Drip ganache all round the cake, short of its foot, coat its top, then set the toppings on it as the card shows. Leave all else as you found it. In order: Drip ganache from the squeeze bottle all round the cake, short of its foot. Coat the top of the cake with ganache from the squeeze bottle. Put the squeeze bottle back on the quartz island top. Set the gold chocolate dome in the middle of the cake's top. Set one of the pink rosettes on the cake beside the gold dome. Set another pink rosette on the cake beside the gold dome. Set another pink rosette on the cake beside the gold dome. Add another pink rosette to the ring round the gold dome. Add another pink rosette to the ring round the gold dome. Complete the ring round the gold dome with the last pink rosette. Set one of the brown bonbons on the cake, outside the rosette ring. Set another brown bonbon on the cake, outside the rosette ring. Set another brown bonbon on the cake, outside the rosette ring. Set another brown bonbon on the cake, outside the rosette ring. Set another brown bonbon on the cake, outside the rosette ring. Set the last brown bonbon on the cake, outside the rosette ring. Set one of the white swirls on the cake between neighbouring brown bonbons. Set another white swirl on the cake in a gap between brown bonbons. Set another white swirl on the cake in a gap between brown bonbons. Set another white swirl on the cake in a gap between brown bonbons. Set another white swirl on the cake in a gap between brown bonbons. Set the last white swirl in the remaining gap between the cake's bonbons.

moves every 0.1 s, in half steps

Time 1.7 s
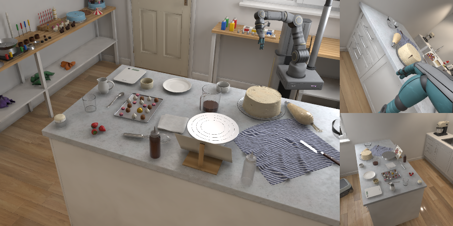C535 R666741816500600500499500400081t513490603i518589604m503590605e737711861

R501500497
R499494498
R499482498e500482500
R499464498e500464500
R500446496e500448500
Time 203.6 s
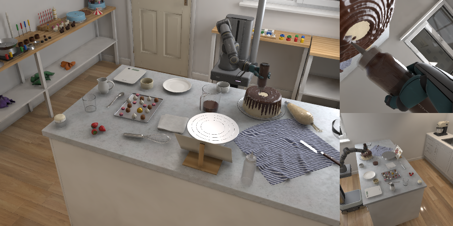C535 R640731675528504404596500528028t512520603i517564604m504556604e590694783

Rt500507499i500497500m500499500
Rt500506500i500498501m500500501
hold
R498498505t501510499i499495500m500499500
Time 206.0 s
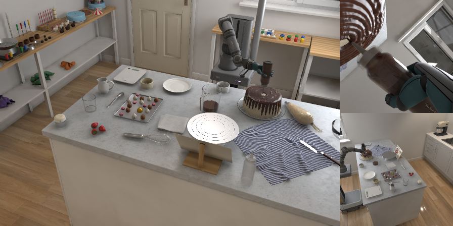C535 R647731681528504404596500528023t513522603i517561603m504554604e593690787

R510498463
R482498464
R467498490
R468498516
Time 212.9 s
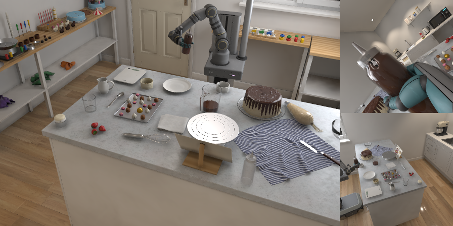C535 R536724778589500454454500411031t513517604i517566604m503556605e572686837

B474463532
B472460534
Rt500506499 B471458536
B470456538
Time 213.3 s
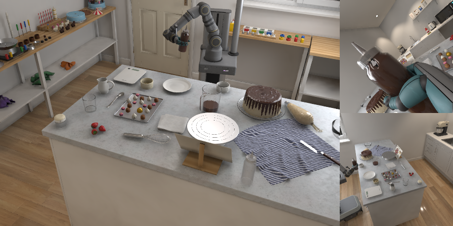C535 R530724788593500464464500407031t513517604i517566604m503556605e560686850

B468453540
B467451541
B465449543
B464448545
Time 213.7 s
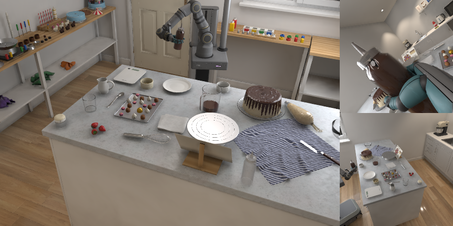C535 R522724798597500475475500403031t512518604i517566604m503556605e544686863

B463446547
B462444548
B461442549
R497500499 B461441550
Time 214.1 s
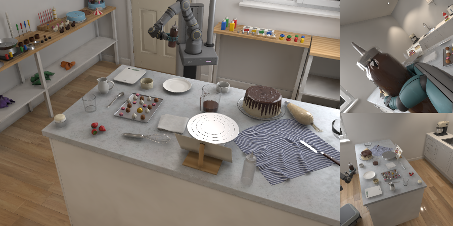C535 R511724809599500490490500401031t512518604i517566604m503556605e524686876

B460439551
B459438552
B458438553
B458437554
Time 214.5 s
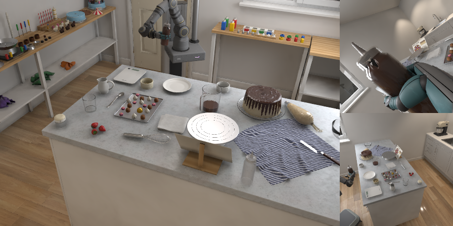C535 R498724818600500505505500400031t512518604i517566604m503556605e501686887

B457436554
B457436554
B457435555
B457435555
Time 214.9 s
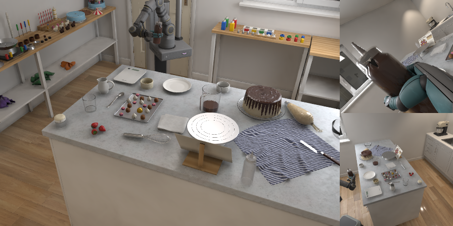C535 R482724826598500521521500402031t512518604i517566604m503556605e474686894

B456435555
B456435555
B457435555
B457435555
